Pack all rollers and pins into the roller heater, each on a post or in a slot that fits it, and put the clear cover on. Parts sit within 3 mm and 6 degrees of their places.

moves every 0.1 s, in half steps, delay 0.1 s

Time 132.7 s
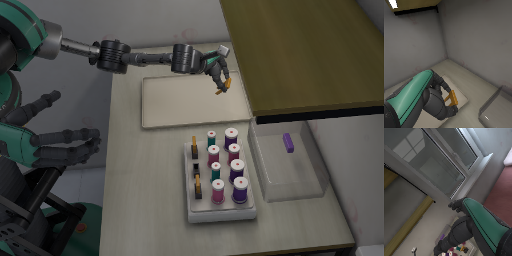C546 R453609364572516567566510426096t515488623i521606624m504606625r487607622l472604602e379676320 L523683470554584502486512402025t514487624i516438626m506456568r490459561l479460555e439683498

L459508398490488464500e469556418
L456510401491490466500e468546424
L452514403491490466500e466538429
L451516404491488466500t500493499e464530433
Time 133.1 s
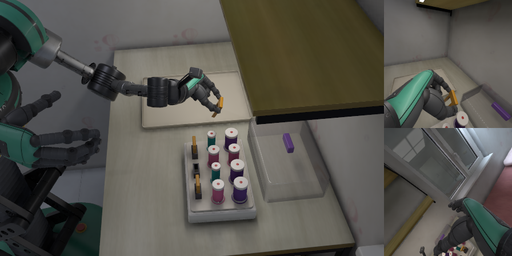C546 R453609364572516567566510426096t515488623i521606624m504606625r487607622l472604602e379676320 L515684452571570502496507400025t514487624i516438626m506456568r490459561l479460555e432694481

L449520405492488467500e464524433
L448522407493490469500e463520436
L453528419495492473500
L462536434495494477500
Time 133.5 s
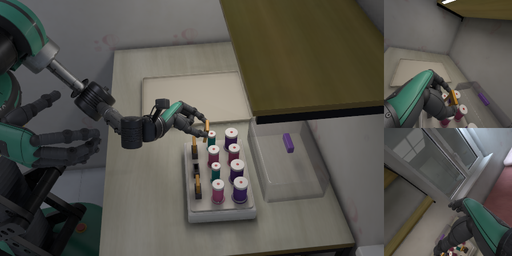C546 R453609364572516567566510426096t515488623i521606624m504606625r487607622l472604602e379676320 L505688432585552506506501400025t514487624i516438626m506456568r490459561l479460555e424698468

L476544456496496486500
L487550480497498495500
L494544494499500498500
L498534501
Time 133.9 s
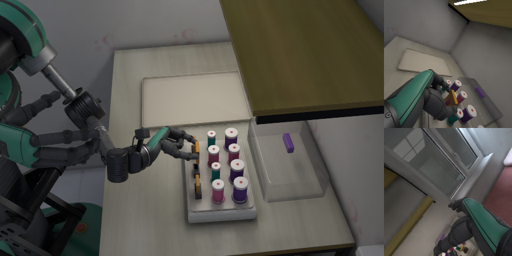C546 R453609364572516567566510426096t515488623i521606624m504606625r487607622l472604602e379676320 L500699424590543508509499400025t514487624i516438626m506456568r490459561l479460555e419700464

L501520502
hold
hold
hold
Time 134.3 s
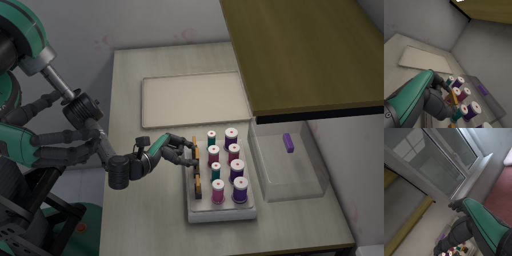C546 R453609364572516567566510426096t515488623i521606624m504606625r487607622l472604602e379676320 L500701424590544507509499400025t514487624i516438626m506456568r490459561l479460555e419701465

hold
L500500500
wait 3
L498500501
L498504504e504500507
L496506505
L497506507498500501500
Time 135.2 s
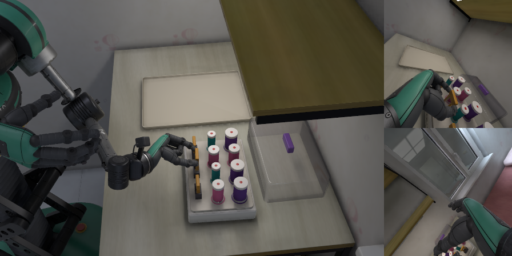C546 R453609364572516567566510426096t515488623i521606624m504606625r487607622l472604602e379676320 L500702424590544507509499400025t514487624i516438626m506456568r490459561l479460555e419701466

L496508505
L496508505
L498506504
L499504503
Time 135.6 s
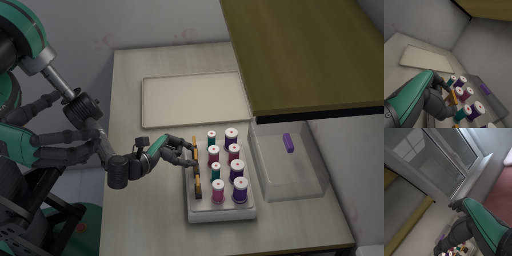C546 R453609364572516567566510426096t515488623i521606624m504606625r487607622l472604602e379676320 L499704425589544507509498400025t514487624i516438626m506456568r490459561l479460555e418702467

hold
L500502500
L500502500
L500504500
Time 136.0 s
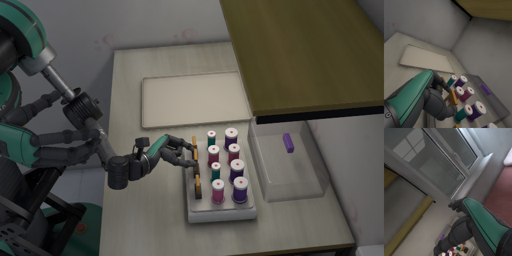C546 R453609364572516567566510426096t515488623i521606624m504606625r487607622l472604602e379676320 L499704425589544507509498400025t514487624i516438626m506456568r490459561l479460555e418702467

hold
L500502500
L500502500
L500504500
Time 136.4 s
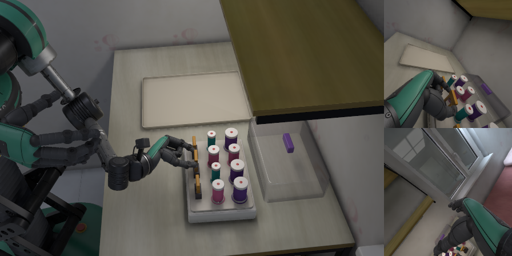C546 R453609364572516567566510426096t515488623i521606624m504606625r487607622l472604602e379676320 L499705425589544507509498400025t514487624i516438626m506456568r490459561l479460555e418702467

L500506500
L498508501
L498510501
L500512500
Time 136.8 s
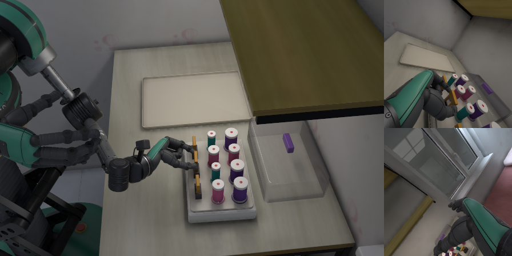C546 R453609364572516567566510426096t515488623i521606624m504606625r487607622l472604602e379676320 L499707425589544507509498400025t514487624i516438626m506456568r490459561l479460555e417702467

L500512500
L500510500
L500510500
L498510501
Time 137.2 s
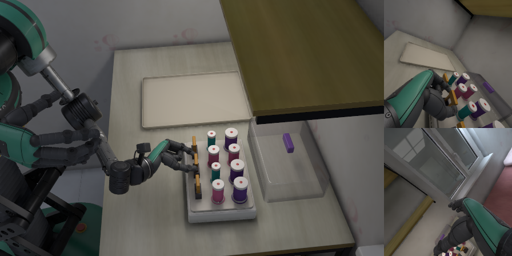C546 R453609364572516567566510426096t515488623i521606624m504606625r487607622l472604602e379676320 L500709425589544507509498400025t514487624i516438626m506456568r490459561l479460555e417703467

L498508501
L500504500
L500498500
hold
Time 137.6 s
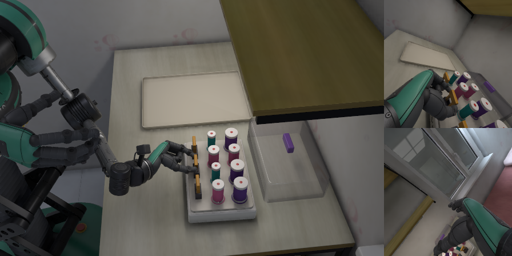C546 R453609364572516567566510426096t515488623i521606624m504606625r487607622l472604602e379676320 L499710426589544507509498400025t515487624i516438626m506456568r490459561l479460555e416703467

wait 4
Lt499496500i500504499
Lt500499500i500501500
Lt500501500i500499500
Lt500501500i500498500
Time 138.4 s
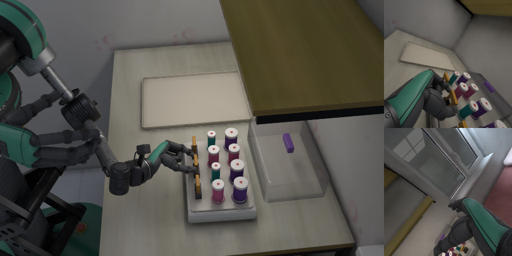C546 R453609364572516567566510426096t515488623i521606624m504606625r487607622l472604602e379676320 L499710426589544507509498400027t514488624i515436626m506456568r490459561l479460555e416703467

Lt500502500i500498500
Lt500503500i500497500
Lt501506500i500491499m500500502r500500502l500500501
Li500485499m500501503l500500502
Lt501502500m500501504
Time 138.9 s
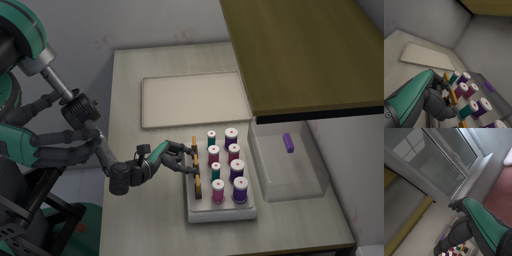C546 R453609364572516567566510426096t515488623i521606624m504606625r487607622l472604602e379676320 L499710426589544507509498400033t515492624i516431626m506456569r490459561l479460555e416703467

Lt500498500m500500504r500500502l500500502
Lt500496500r500500502
Lt500495500r500500502l500500502
Lt500495500m500500501r500500502
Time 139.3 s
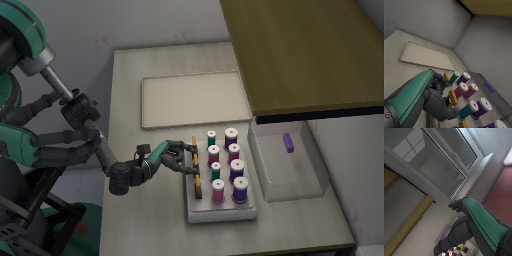C546 R453609364572516567566510426096t515488623i521606624m504606625r487607622l472604602e379676320 L499710426589544507509498400037t515491624i515420625m506456573r490459564l479460558e416703467

Lt500496500l500501501
hold
L500498500
Ll501500501
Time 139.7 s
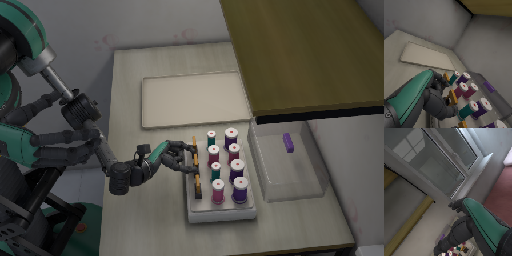C546 R453609364572516567566510426096t515488623i521606624m504606625r487607622l472604602e379676320 L499710425589544507509498400033t515487624i515420625m506457574r490459565l478461559e416703467

Li500501500
hold
hold
L500494500
L498484501
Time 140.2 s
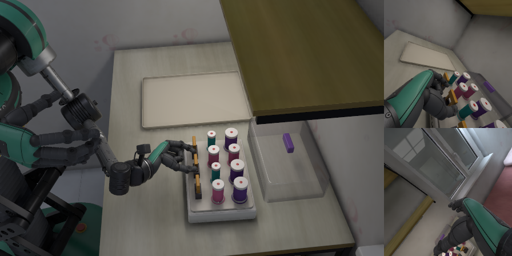C546 R453609364572516567566510426096t515488623i521606624m504606625r487607622l472604602e379676320 L499710425589544507509498400032t515486624i516421625m506457574r490459566l479461560e416703467

L501472502
L504458502505502501500
L507452503513508502500
L515460505524516502500
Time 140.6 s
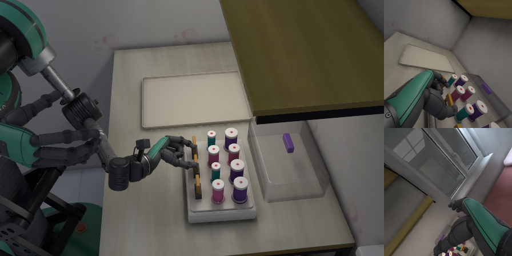C546 R453609364572516567566510426096t515488623i521606624m504606625r487607622l472604602e379676320 L500703426589545507507501400032t515486624i516421625m506457574r490459566l479461560e419702468

L523470507534522502500
L527480509543528504500
L529484508547530504500e527490556
L531486509547532504500
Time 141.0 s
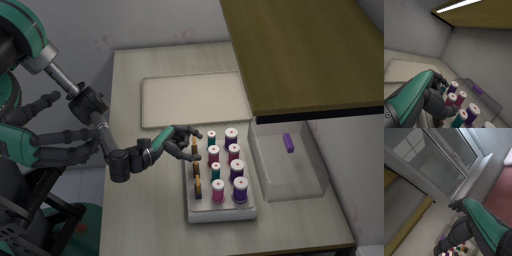C546 R453609364572516567566510426096t515488623i521606624m504606625r487607622l472604602e379676320 L506697427589546502486531406032t515486624i516421625m506457574r490459566l479461560e424700477

L531488509547532504500
L530490510547532504500
L530492510547530504500
L530492510547530504500
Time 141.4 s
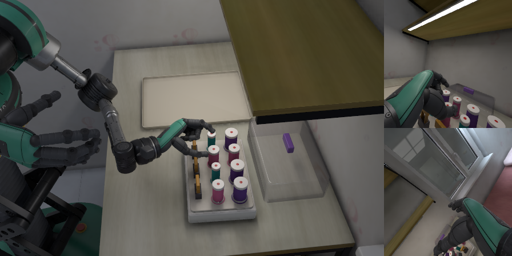C546 R453609364572516567566510426096t515488623i521606624m504606625r487607622l472604602e379676320 L512694429588548498467557425032t515486624i516421625m506457574r490459566l479461560e428697489

L531492509547532504500e520470563
L531492509547532504500e518466564
L530494510545532505500e516464561
L530496510546532507500
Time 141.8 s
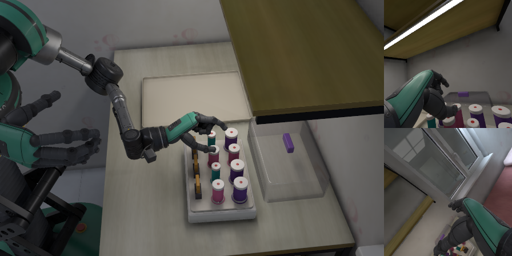C546 R453609364572516567566510426096t515488623i521606624m504606625r487607622l472604602e379676320 L519693431585553496450578464032t515486624i516421625m506457574r490459566l479461560e432690502

L531494509548532506500
L531496509547532504500
L531496509545532505500
L530498510545532505500
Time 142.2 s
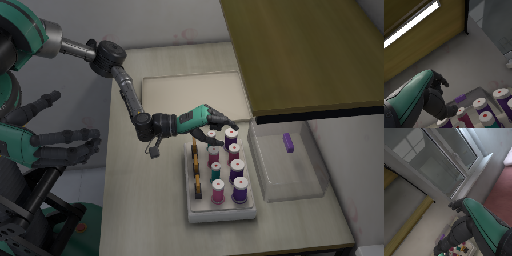C546 R453609364572516567566510426096t515488623i521606624m504606625r487607622l472604602e379676320 L525692432582557496443582501032t515486624i516421625m506457574r490459566l479461560e434682513

L530500510545532505500
L532500511547532504500e514448531
L531500509547532504500e517444525
L532500511546530507500
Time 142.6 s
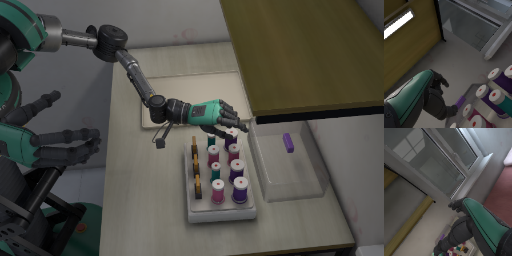C546 R453609364572516567566510426096t515488623i521606624m504606625r487607622l472604602e379676320 L533692434579561498447571547032t515486624i516421625m506457574r490459566l479461560e437671520

L531502509546530507500
L531502509545532505500
L531504509545532505500
L531504509548532506500
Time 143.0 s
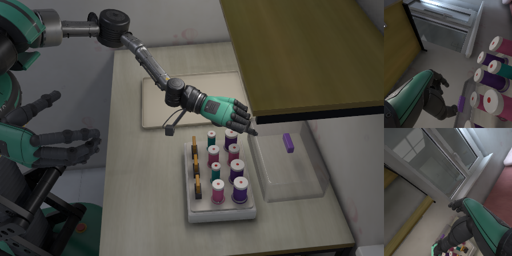C546 R453609364572516567566510426096t515488623i521606624m504606625r487607622l472604602e379676320 L539694436577564502459547578032t515486624i516421625m506457574r490459566l479461560e441659521

L530504507546532507500
L529502508544530506500
L526506508541528506500
L523512507537524503500
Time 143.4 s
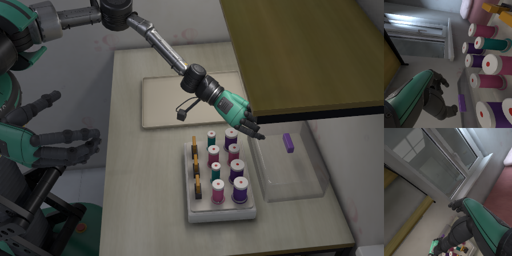C546 R453609364573516567566510426096t515488623i521606624m504606625r487607622l472604602e379676320 L545695436575566505476520595032t515486624i515421625m506457574r490459566l479461560e447637512

L522514513530518503500
L514514512520510502500
L507512507
L499512503504500502500
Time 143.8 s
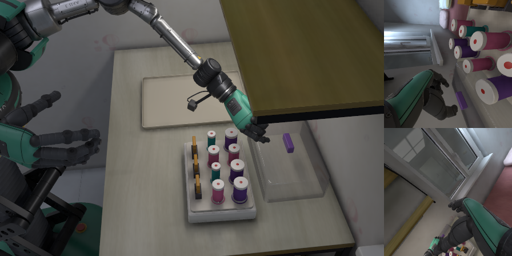C546 R453609364572516567566510426096t515488623i521606624m504606625r487607622l472604602e379676320 L549698438576565508488501599032t515486624i515421625m506457574r490459566l479461560e450625499

hold
L498500501
hold
B501500500
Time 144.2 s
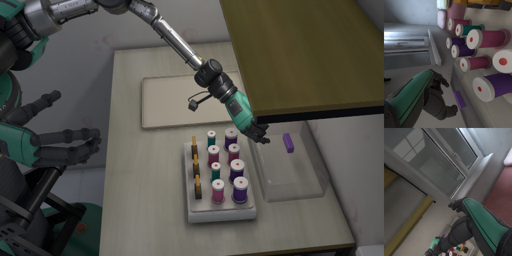C546 R453609364572516567566510426096t515488623i521606624m504606625r487607622l472604602e379676320 L549699438575565509488500599032t515486624i515421625m506457574r490459566l479461560e450625498

B506502500
B514505500
B522509500
B528511500
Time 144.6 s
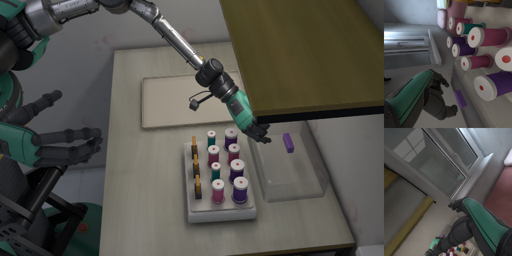C546 R456609365573516567566510426096t515488623i521606624m504606625r487607622l472604602e385676320 L552698438575565509488500599032t515486624i515421625m506457574r490459566l479461560e455625499

B530511500
B527510500
B521508500
B513505500
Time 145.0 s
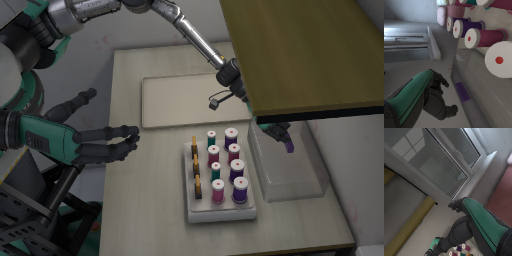C546 R471610366572517567566510426096t515488623i521606624m504606625r487607622l472604602e397676321 L566700440575566509488500599032t515486624i515421625m506457574r490459566l479461560e468625500

hold
hold
hold
hold
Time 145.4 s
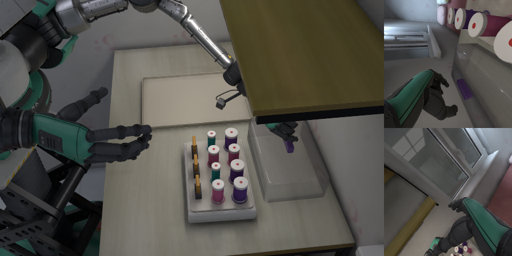C546 R472609366572516567566510426096t515488623i521606624m504606625r487607622l472604602e398676321 L568699440575565509488500599032t515486624i515421625m506457574r490459566l479461560e469625500

hold
hold
hold
hold
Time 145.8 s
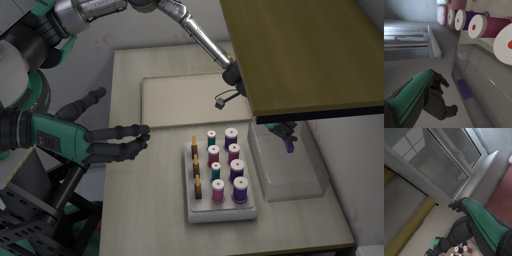C546 R473610366572516567566510426096t515488623i521606624m504606625r487607622l472604602e398676321 L568699440575566509488500599032t515486624i515421625m506457574r490459566l479461560e469625500

L499504498t500502500i500498500
L501514497499502498500t500507500i500492500
L502524496501504497500t500513500i500487500
L502530496501504497500t500512500i500488500
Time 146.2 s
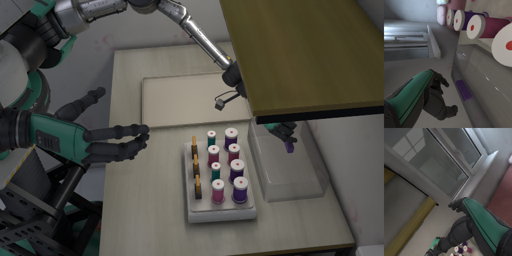C546 R472609366572516567566510426096t515488623i521606624m504606625r487607622l472604602e398676321 L568701440576565508489501599038t515490624i515416626m506457574r490459566l479461560e469628501

L501532495
L501534497
L499530498
L498522501
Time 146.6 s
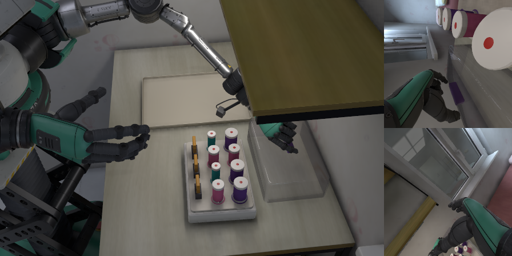C546 R472609366572516567566510426096t515488623i521606624m504606625r487607622l472604602e398676321 L568708439576564507490500600053t515500624i515407625m506457574r490459566l479461560e470636501

L499510503
hold
hold
hold
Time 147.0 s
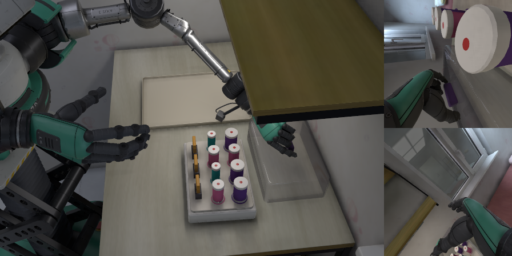C546 R472609366572516567566510426096t515488623i521606624m504606625r487607622l472604602e398676321 L568710439576564507490501599053t515500624i515407625m506457574r490459566l479461560e470637502

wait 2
L500492500
L499484498
L499472498
L500462500
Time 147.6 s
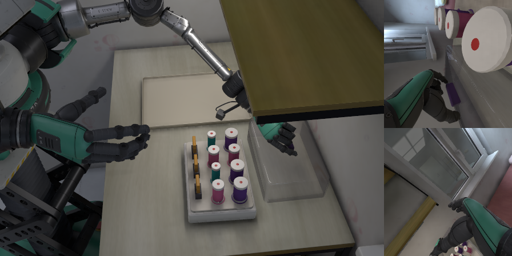C546 R472609366572516567566510426096t515488623i521606624m504606625r487607622l472604602e398676321 L568707439576564507490500600053t515500624i515407625m506457574r490459566l479461560e470634502

L501456502
L500460500
L500468500
L500478500
